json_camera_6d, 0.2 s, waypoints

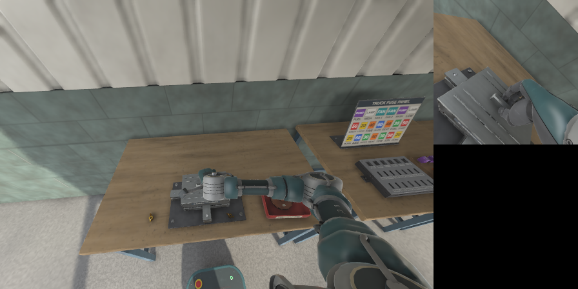R -54 192 678, 0 65 76, -29 -73 62, 7, tips 18 40 124, 24 64 125, 3 61 125, -13 58 121, -28 59 109. Base. Head -8 47. Camera 1568, 0 -68 -73
{"arm": {"position": [-0.054, 0.192, 0.678], "rotation": [-0.957, 0.216, -0.192, -0.289, -0.726, 0.624], "gripper": 0.007, "thumb": [0.018, 0.040, 0.124], "index": [0.024, 0.064, 0.125], "middle": [0.003, 0.061, 0.125], "ring": [-0.013, 0.058, 0.121], "little": [-0.028, 0.059, 0.109]}, "base": [0.000, 0.000, 0.000], "head": [-0.141, 0.819]}

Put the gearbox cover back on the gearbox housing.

{"arm": {"position": [-0.055, 0.197, 0.682], "rotation": [-0.958, 0.214, -0.191, -0.287, -0.727, 0.624], "gripper": 0.000, "thumb": [0.021, 0.079, 0.100], "index": [0.020, 0.041, 0.115], "middle": [0.005, 0.049, 0.119], "ring": [-0.013, 0.053, 0.119], "little": [-0.028, 0.059, 0.109]}, "base": [0.000, 0.000, 0.000], "head": [-0.140, 0.819]}
